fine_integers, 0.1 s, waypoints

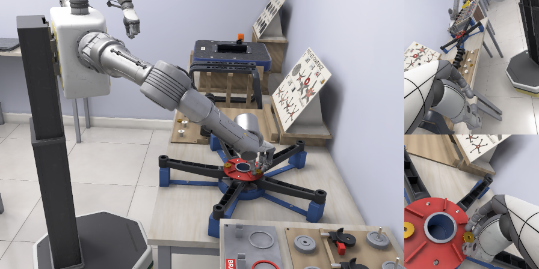R 543 -507 878, 0 0 -100, 93 38 0, 21, tips 16 33 134, 26 70 135, 7 69 136, -11 47 60. L 365 578 1093, 0 0 -100, -17 99 0, 4, tips 17 -36 122, 19 -66 124, 7 -47 80, -11 -43 71. Base. Camera -117 -1516 1620, 36 81 -46, 92 -38 4
54320,-50673,87793,17501,26063,14,2099,1559,3254,13413,2599,7033,13548,680,6913,13570,-1061,4665,6035,36545,57846,109271,2684,-31298,-1,394,1729,-3614,12230,1855,-6566,12367,718,-4690,8004,-1080,-4310,7132,0,0,0

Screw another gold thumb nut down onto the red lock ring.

54327,-50688,88350,13827,28195,12,2393,1561,3062,13406,2600,7235,13548,679,7169,13571,-1060,4673,6036,36559,57853,109258,2739,-31253,-27,338,1708,-3601,12231,1830,-6532,12363,714,-4700,8025,-1083,-4332,7103,-38,-6,10
